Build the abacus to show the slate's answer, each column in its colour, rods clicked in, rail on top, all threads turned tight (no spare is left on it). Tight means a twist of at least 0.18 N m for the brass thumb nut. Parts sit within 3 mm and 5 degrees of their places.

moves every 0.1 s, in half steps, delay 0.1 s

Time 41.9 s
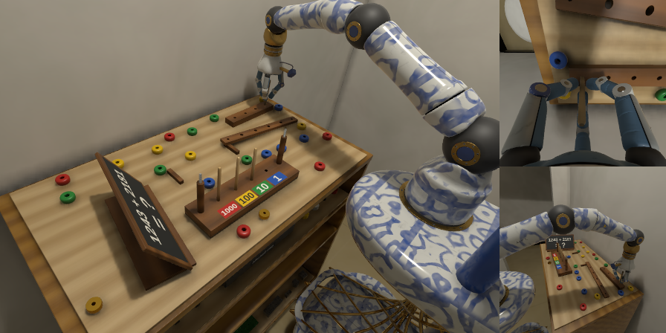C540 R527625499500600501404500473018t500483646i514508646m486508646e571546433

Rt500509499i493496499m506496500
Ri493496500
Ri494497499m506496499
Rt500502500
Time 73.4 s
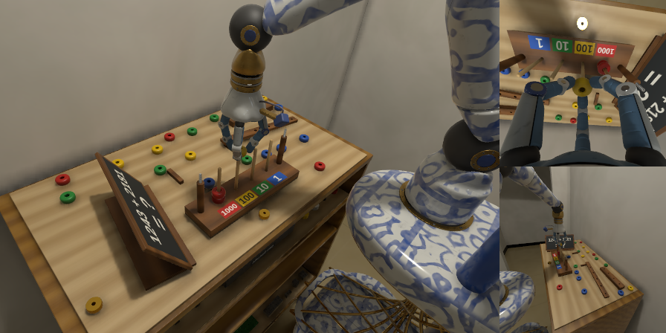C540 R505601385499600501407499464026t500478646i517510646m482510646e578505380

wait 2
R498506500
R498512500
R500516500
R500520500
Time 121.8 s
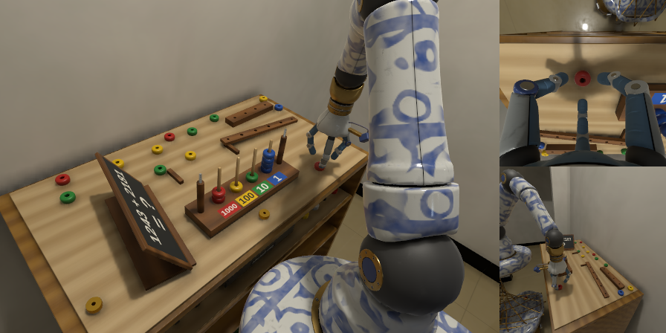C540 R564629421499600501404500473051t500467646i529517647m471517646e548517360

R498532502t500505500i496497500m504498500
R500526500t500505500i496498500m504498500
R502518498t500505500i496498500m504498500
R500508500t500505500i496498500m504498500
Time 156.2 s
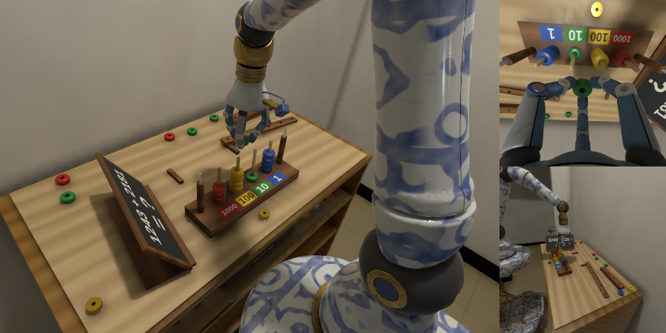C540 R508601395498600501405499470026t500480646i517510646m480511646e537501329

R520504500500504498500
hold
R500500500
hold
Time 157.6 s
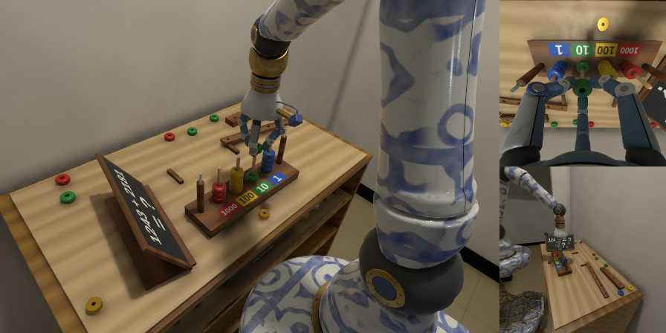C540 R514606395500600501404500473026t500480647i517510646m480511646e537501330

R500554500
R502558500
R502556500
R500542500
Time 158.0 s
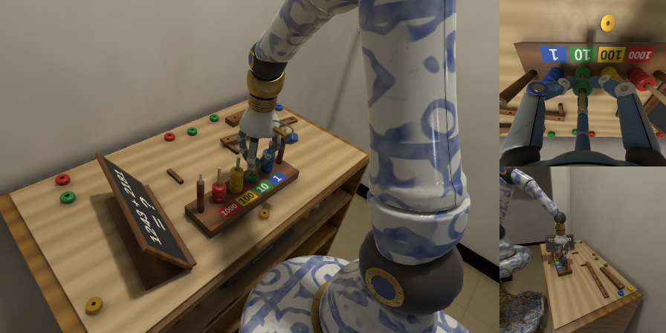C540 R514618395500600501404500473026t500480647i517510646m480511646e534504336

R500524500
R500510500
R500502500
hold
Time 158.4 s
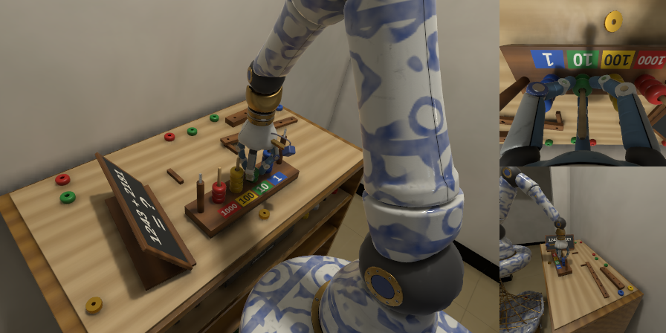C540 R514625395500600501404500473026t500480647i517510646m480511646e532507339

hold
R500498500t500505497i494496497m507496497
R500490500t500499500i499500500m501500500
R500460500i501500500m499500500
R500428502t500499500i501501500m499501500
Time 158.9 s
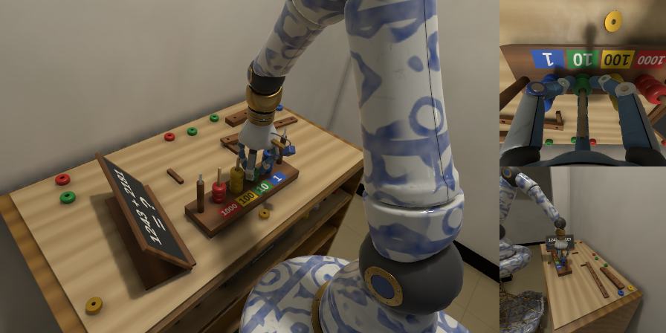C540 R514624395500600501404500473027t500479646i517510647m480512646e532506339

R502408508t500498500i502501500m498501500
R502404518t500497500i502501500m498501500
R502424540t500493500i508504499m494503500
R505450564i507504500m496503500
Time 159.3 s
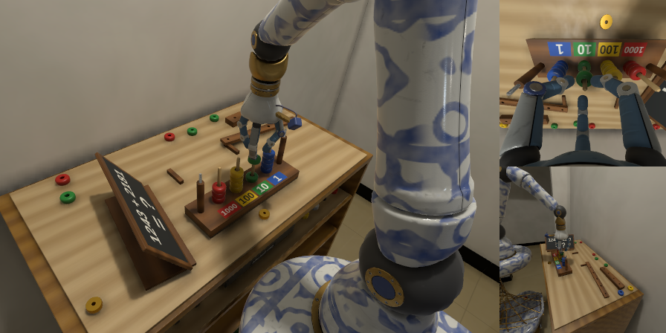C540 R514605396500600501404500473032t500476647i520511647m478513647e538501331

R507480582t500496500i505503500m497502500
R510504588t500498500e474536563
R509514574e477534556
R506516550
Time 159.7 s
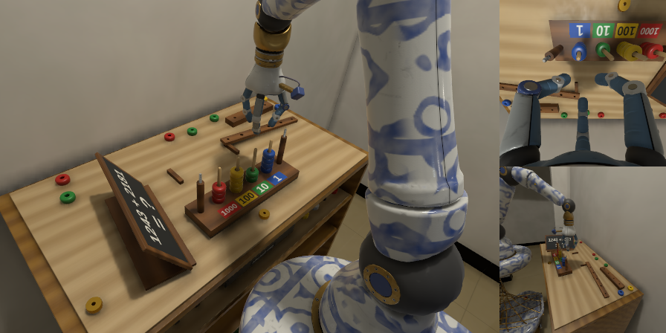C540 R516599413500600500404500474044t500470647i526515647m474515647e535506341

R503510524
R502502508
R500500500
hold
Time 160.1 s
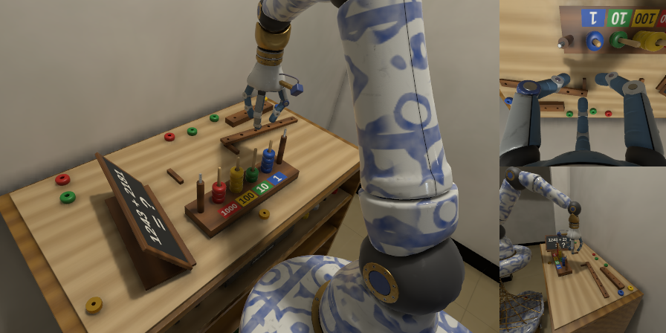C540 R517601420500600501404500474045t500470647i526515647m474516647e533510346

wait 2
Rt500497501i502502501m498501501
Rt500485504i513508504m487507504
Rt500469504i529517504m471516504
Rt500461500i538522499m463522499
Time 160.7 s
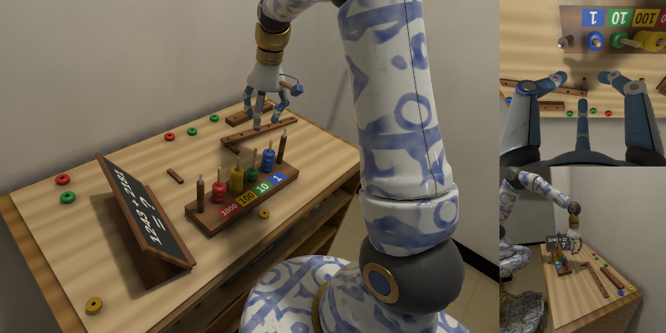C540 R517601419500600501404500474064t500460650i534520650m466520650e533510346

Rt500467497i531518496m469518496
Rt500480496
Rt500489497
hold
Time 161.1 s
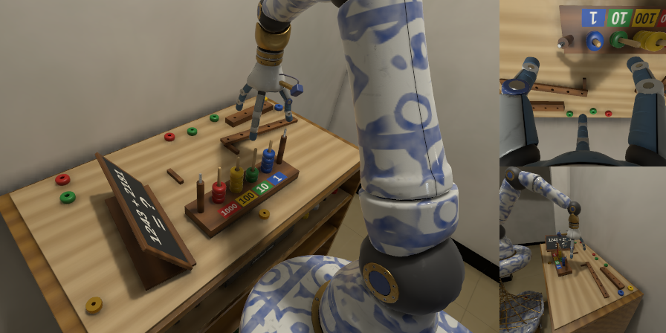C540 R517601419500600501404500474142t500419647i570540647m430540647e533510346

Rt500498499
Rt500501500
R502504508500506500500t500510500i495497500m505497500
R502510518500514500500t500513500i491494500m509494500
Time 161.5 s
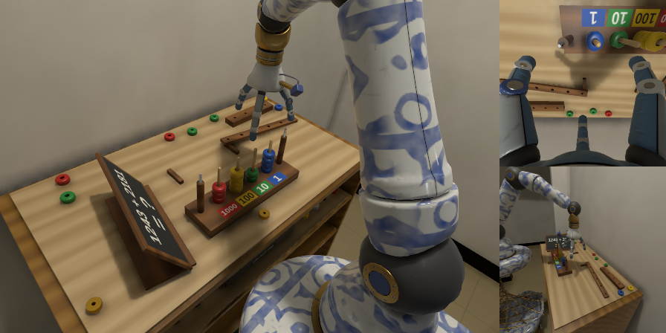C540 R517602420500600501403500475142t500421647i569540647m431540647e533510347

R503516526500518502500t500511499i491495499m509495499
R504516528500520502500t500508500i492495499m508495499
R504518530500524500500t500506500i491495499m509495499
R505522534500528500500t500505500i490494500m510494500
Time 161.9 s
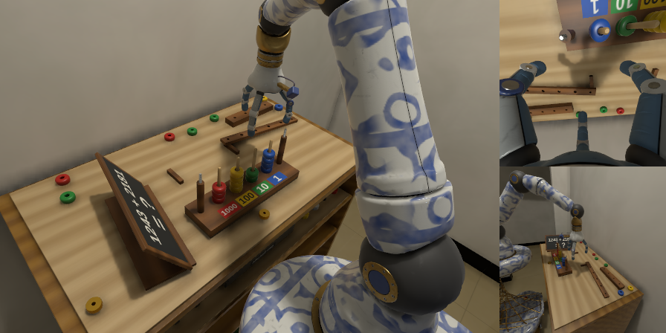C540 R518605425499600501401499488118t500433647i558533647m442533647e532513350

R504524538500530502500t500505500i489494500m511494500
R505526542500532502500t500506500i489494500m511494500
R505526542500532502500t500507500i489494500m511494500
R505526542500534502500t500508500i489494498m511494498
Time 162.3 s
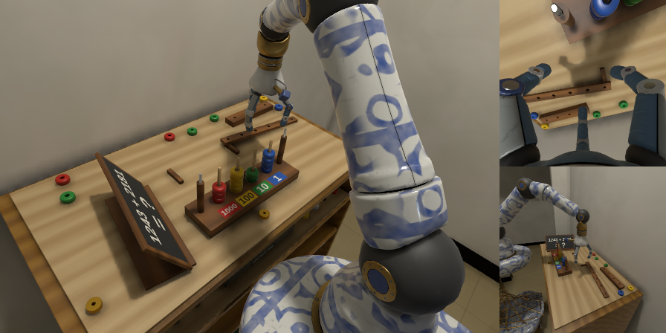C540 R518610434499600500401499512093t500441647i545526646m455526646e530520358

R505526544500534502500t500508500i490494493m510494493
R506528546500534500500t500509500i493496493m509495491
R506530546500536500500t500508500i496497494m504497494
R505528544500534502500t500511495i498498497m502499497
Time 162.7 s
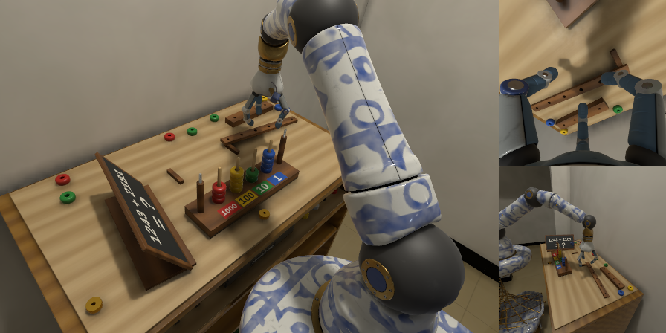C540 R520616444498600500407499537067t500451647i533519640m468519639e529530366

R505526542500532502500t500511490
R506526540500532502500t500504500i495497498m504498498
R504524536500530502500t500500499i499500499m500500499
R504522538502528500500t500502497
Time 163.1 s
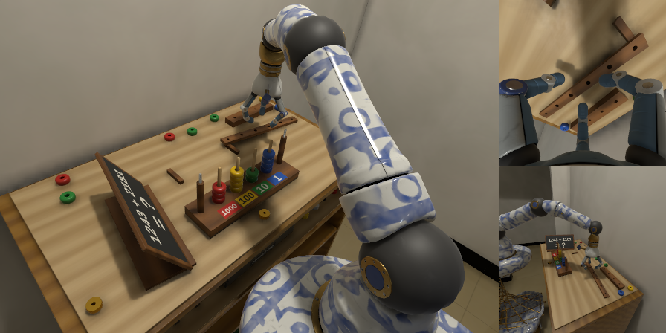C540 R521622454497600500421498562055t500461643i529517637m471517636e530544375

R503520534500526500500t500506497i496498499m504498499
R504518528500522502500t500501498i501501501m499500501
R505514522500518502500t500500498i502501500
R501510516500514500500
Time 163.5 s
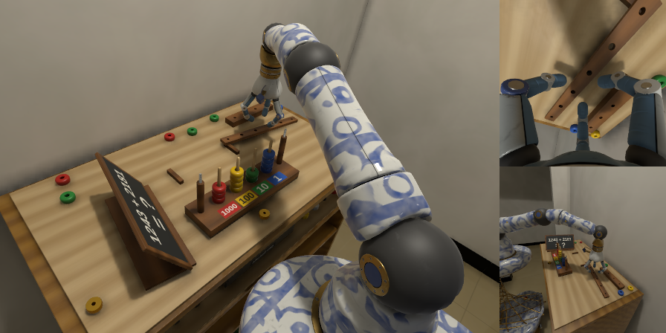C540 R522626460497600500433498574054t500464638i530517637m470517637e533555380

R501510514500510500500m499501500
R501508514500508502500
R502504510500506502500
R501502504
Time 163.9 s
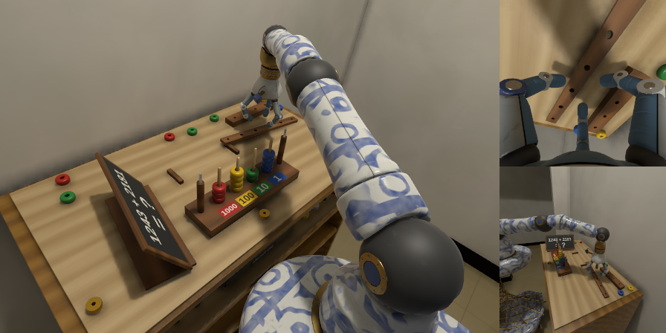C540 R522628463496600500438498578056t500464637i531518637m469518637e535561382

hold
hold
hold
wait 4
R502516502
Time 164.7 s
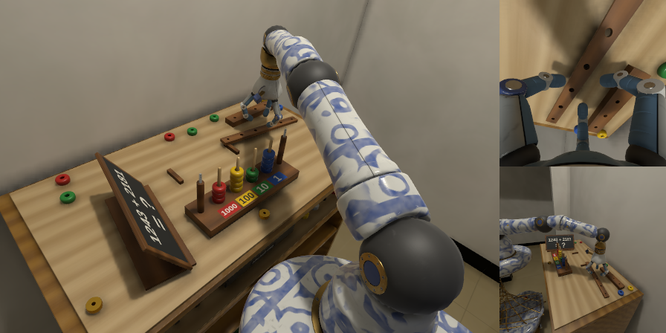C540 R522628463496600500438497579056t500464637i531518637m469518637e535562383

R502530502
R500534500
R498528498500500502500
R498522500
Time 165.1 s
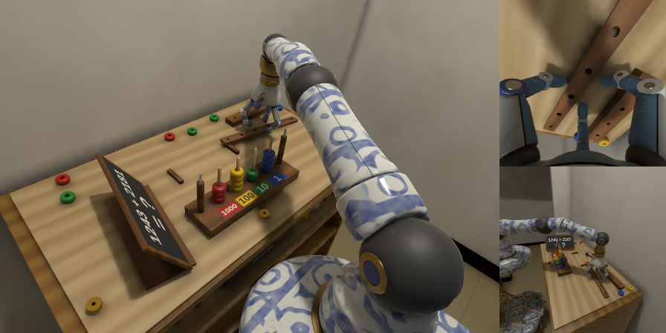C540 R522635463496600500438497579056t500464637i531518637m469518637e535564383

R500518500
hold
R500502500
hold
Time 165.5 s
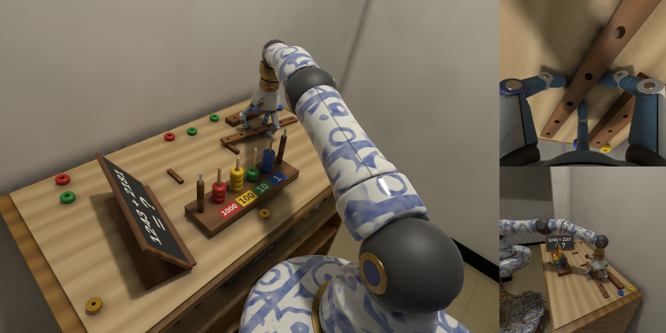C540 R522637463495600500438497579056t500464637i531518637m469518637e535565383

hold
Rt500505496i495497496m504498496
hold
Rm504498497
Ri497498499m503498499
Rt500501499i496498499m503498499
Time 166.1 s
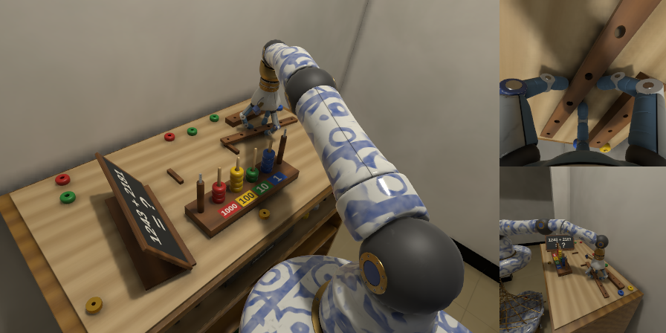C540 R522637463495600500438497579046t500469633i527515633m473516633e535565383

Rt500502499m504498499
Rt500503500
Rm502499500
Rt500503500
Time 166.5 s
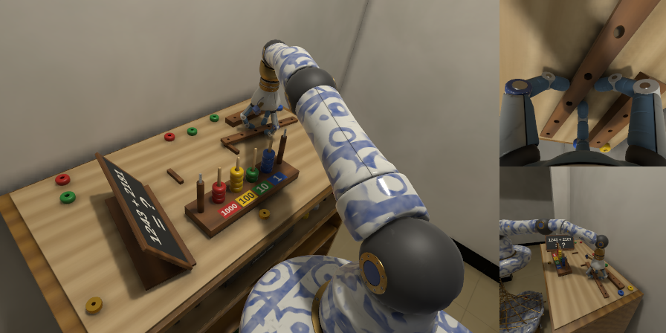C540 R522637463495600500438497579039t500471633i523514632m477514633e535565383

Rt500503499i498498499m502498499
Rt500504498i495497498m505497497
hold
R500502500t500504498
R500504500
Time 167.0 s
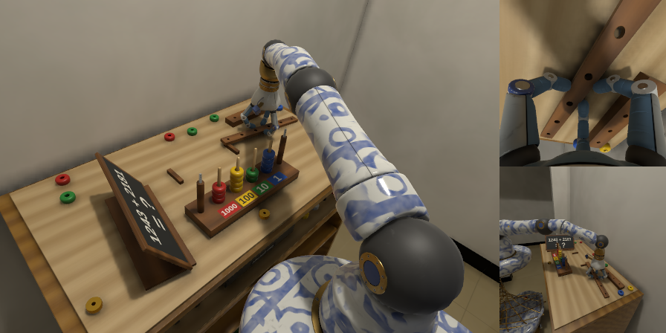C540 R522637463495600500438497579034t500473632i520513631m480513631e535565383

R500504500i498497499
R500506500
hold
Rt500503500i499498500m500498501
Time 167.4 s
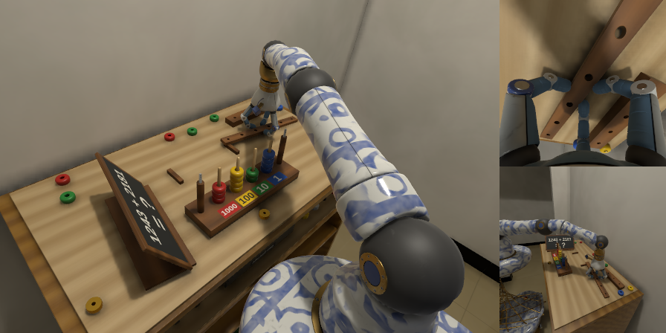C540 R522638463495600501438497579033t500473632i519513631m481513631e535566384

Ri500498500
Rt500502500i501498500m499498501
hold
Rt500501500i502499500m498498500
R500504500m498499500
Ri502499501
Rm498499501
Rm499498500
Ri500498500m500498500
R500496500
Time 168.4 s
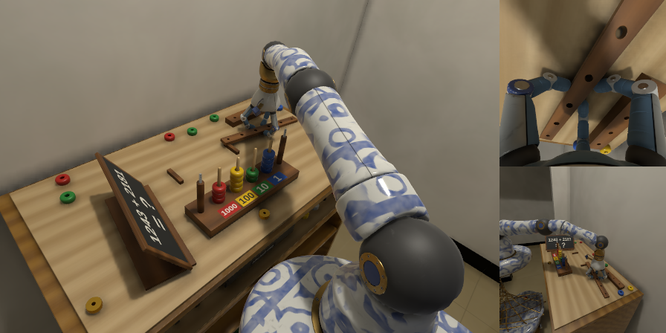C540 R522638463495600500438497579036t500472632i521513632m479513632e535566384

R500490500i499498499
R500484500t500503499m501498499
R500480500m501499499
R500478500t500502499i500499500
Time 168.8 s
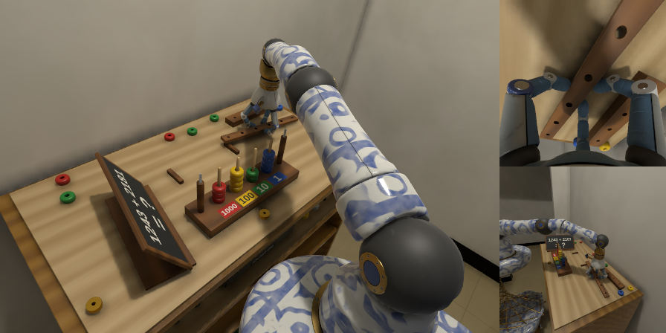C540 R522636463495600500438497579035t500472633i521513632m479513632e535565383

R500478500m500499500
R500478500
R500480500
R500486500
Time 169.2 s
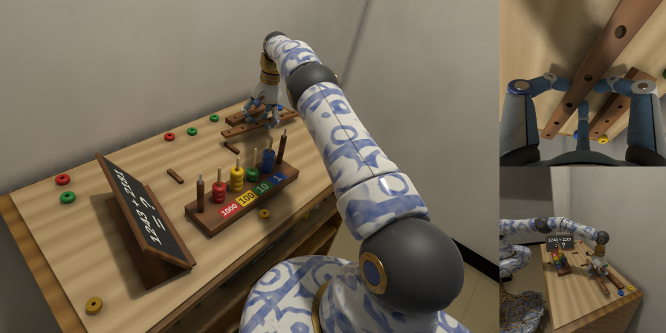C540 R522631464495600501438497579036t500472633i521513632m480513632e536563383

hold
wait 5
Ri501500500
hold
hold
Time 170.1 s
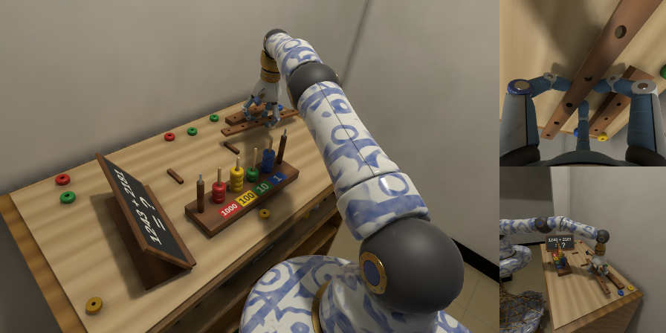C540 R522630464495600500438497579036t500472633i521513632m480513632e536563383

R495486475i499499499
R491472447500498498500i498498499m501499499e451396453
R486458425502496498500t500503499e451386441
R485452419500496498500
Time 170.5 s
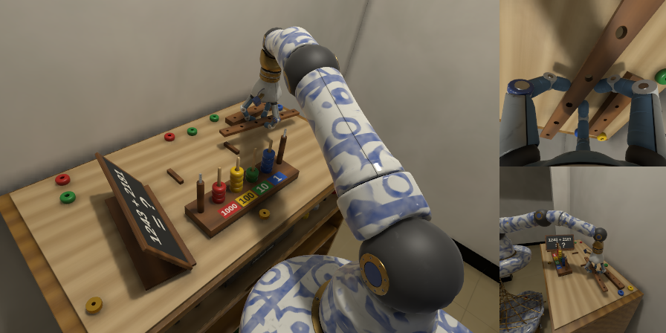C540 R521628458495600501438497578036t500472633i521513632m480513632e531551378

R484444415499496496500i499499500
R482440414499496496500i499498500m500498500
R481440412498496498500
R483442410498496498500t500502499i500498499
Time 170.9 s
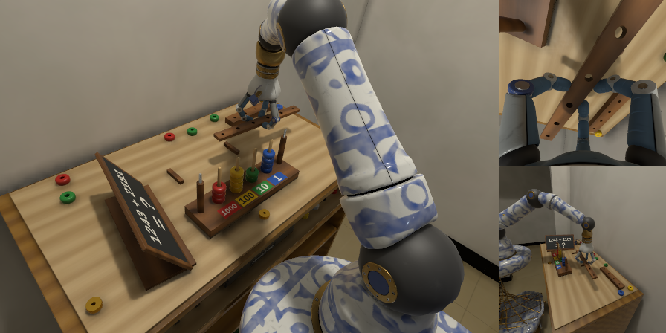C540 R516615437497600501435497576035t500472633i521513632m480513632e524524358

R483446408499494496500m500499500
R480450404i501499500
R479460398497496496500t500501499m499499500
R480468396497494496500
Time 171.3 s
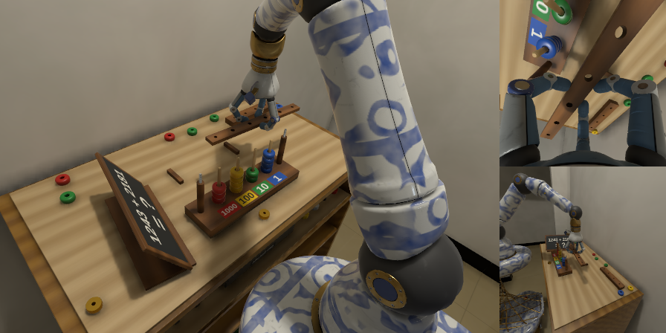C540 R512604416498600502432497574036t500472633i521513632m479513632e526509340

R479480400498494498500
R481488408498496498500i500499500m500499500
R486494432498496498500t500503499i499499499m501499499
R490498455i499498499
